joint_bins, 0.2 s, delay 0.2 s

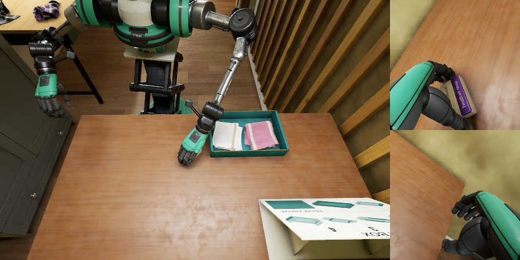R joints 43 57 -26 123 51 -69 33, 529 -190 168, 20 15 -97, 94 24 23, 53, tips 15 13 124, 21 81 125, 4 82 125, -13 81 121, -28 83 110. L joints -58 121 39 89 126 -27 -28, 564 310 23, -3 -4 -100, -84 55 1, 96, tips 15 11 123, 21 -104 125, 4 -105 126, -13 -105 122, -28 -104 103. Torso joints 231. Base. Camera 941 390 774, -54 -8 -84, -15 99 0

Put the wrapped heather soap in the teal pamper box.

128 128 128 128 128 128 128 142 128 128 128 128 128 128 128 128 128 128 128 128 128 128 128 128 128 128 128 128 128 128 247 128 122 129 128 134 129 128 131 128 127 131 128 128 131 130 128 128 128 128
